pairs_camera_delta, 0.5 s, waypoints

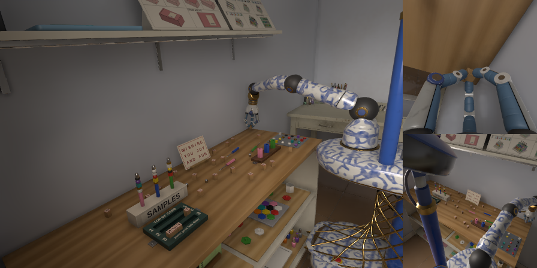R 339 -62 1664, 0 92 40, -69 -29 67, 15, tips 0 -14 145, 14 6 145, -15 7 146. Base. Camera 546, -9 -94 -32

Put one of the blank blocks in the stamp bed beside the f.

position x=-33 y=-22 z=-118 rotation rx=-1.1 ry=-14.3 rz=-5.2 grip=-14 thumb thumb_x=+0 thumb_y=+4 thumb_z=-2 index index_x=-10 index_y=-4 index_z=-5 middle middle_x=+10 middle_y=-3 middle_z=-4 | base forward=+0 left=+0 turn_left=+0.0
